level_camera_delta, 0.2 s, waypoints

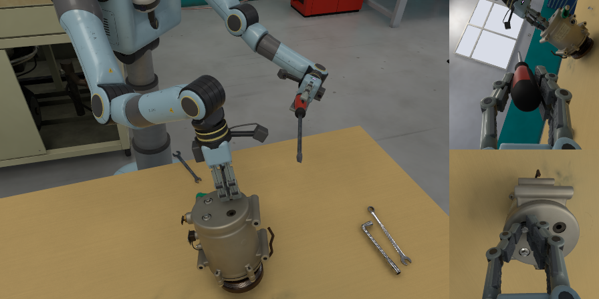R 19 593 540, 25 96 -16, 2 -17 -99, 7. L 217 571 853, -36 -14 -92, -27 96 -4, 30. Camera 824, 1 65 76, 100 -1 0

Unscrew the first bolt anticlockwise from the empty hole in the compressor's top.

R500500499494476504499 L500500500500500500471
